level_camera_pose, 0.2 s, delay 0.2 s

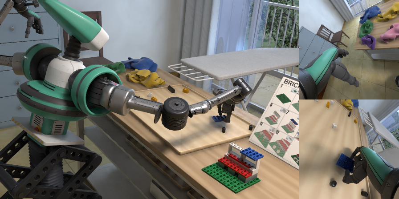R 363 686 1437, -1 100 0, -18 0 98, 27, tips 16 19 107, 16 76 108, 6 45 63, -10 42 56, -22 41 51. L -570 430 1816, -2 100 -1, -35 -2 -94, 96, tips 15 12 123, 21 -106 124, 4 -106 125, -13 -107 122, -28 -104 102. Base. Camera 719, 2 39 92, 100 -5 0
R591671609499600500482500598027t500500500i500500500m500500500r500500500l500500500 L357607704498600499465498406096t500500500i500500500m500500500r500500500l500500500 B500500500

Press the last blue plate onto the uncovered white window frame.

R596664600498600501494499600011t500507499i501493498
